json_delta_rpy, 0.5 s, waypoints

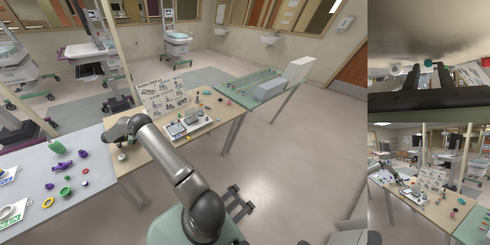R 637 53 20, 0 -86 -50, 100 0 0, 34. Base. Camera 2 107 705, 61 -38 -69, -52 -85 0

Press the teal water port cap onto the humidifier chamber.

{"arm": {"position": {"x": 0.4, "y": -1.1, "z": -4.4}, "rotation": {"roll": 0.1, "pitch": 0.0, "yaw": 0.0}, "grip": 0.00}}
